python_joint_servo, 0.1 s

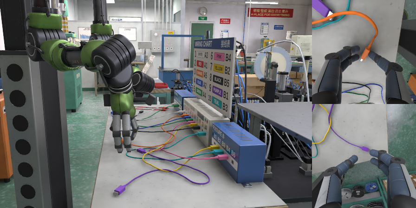R joints 37 -11 104 31 -114 52, 332 -347 132, 7 -5 -100, 11 -99 6, 28, tips 0 -23 145, 12 21 146, -12 22 147. L joints -45 -4 77 27 -102 44, 241 -7 21, 0 1 -100, -100 0 0, 20, tips 0 19 145, 12 -18 146, -12 -18 146. Torso joints 816. Base. Camera 497 -982 383, -13 97 -22, 99 13 0
right.servo_j([0.647, -0.200, 1.812, 0.533, -1.994, 0.914])
right.gripper.move(0.028)
right.move_thumb(0.000, -0.023, 0.145)
right.move_index(0.012, 0.021, 0.146)
right.move_middle(-0.012, 0.022, 0.147)
left.servo_j([-0.780, -0.074, 1.345, 0.479, -1.787, 0.761])
left.gripper.move(0.020)
left.move_thumb(0.000, 0.019, 0.145)
left.move_index(0.012, -0.018, 0.146)
left.move_middle(-0.012, -0.018, 0.146)
torso.move(0.816)
base.move(0.000, 0.000, 0.000)

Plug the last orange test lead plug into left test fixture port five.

right.move_middle(-0.012, 0.023, 0.147)
left.servo_j([-0.781, -0.074, 1.344, 0.479, -1.786, 0.761])
left.gripper.move(0.018)
left.move_thumb(0.000, 0.016, 0.145)
left.move_index(0.012, -0.016, 0.146)
left.move_middle(-0.012, -0.016, 0.146)
